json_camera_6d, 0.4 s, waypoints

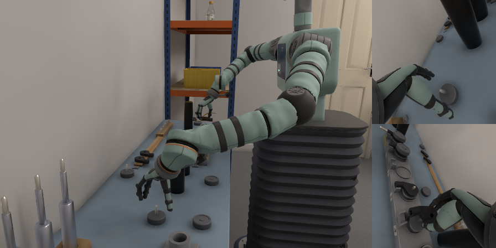R 96 -33 1521, -1 97 25, -90 10 -42, 33, tips 13 15 104, 19 59 105, 3 61 106. L -79 204 773, -1 97 25, 78 17 -60, 81, tips 13 8 104, 18 -86 105, 3 -87 105. Base. Camera 451, 1 -97 -25
{"right": {"position": [0.096, -0.033, 1.521], "rotation": [0.431, 0.231, -0.872, -0.902, 0.103, -0.419], "gripper": 0.033, "thumb": [0.013, 0.015, 0.104], "index": [0.019, 0.059, 0.105], "middle": [0.003, 0.061, 0.106]}, "left": {"position": [-0.079, 0.204, 0.773], "rotation": [0.621, -0.193, 0.760, 0.783, 0.166, -0.599], "gripper": 0.081, "thumb": [0.013, 0.008, 0.104], "index": [0.018, -0.086, 0.105], "middle": [0.003, -0.087, 0.105]}, "base": [0.000, 0.000, 0.000]}

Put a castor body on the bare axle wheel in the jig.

{"right": {"position": [0.099, -0.010, 1.527], "rotation": [0.431, 0.231, -0.872, -0.902, 0.100, -0.419], "gripper": 0.018, "thumb": [0.015, 0.033, 0.100], "index": [0.017, 0.048, 0.102], "middle": [0.003, 0.053, 0.104]}, "left": {"position": [-0.079, 0.204, 0.773], "rotation": [0.621, -0.192, 0.760, 0.783, 0.166, -0.599], "gripper": 0.081, "thumb": [0.013, 0.009, 0.104], "index": [0.018, -0.086, 0.105], "middle": [0.003, -0.087, 0.105]}, "base": [0.000, 0.000, 0.000]}
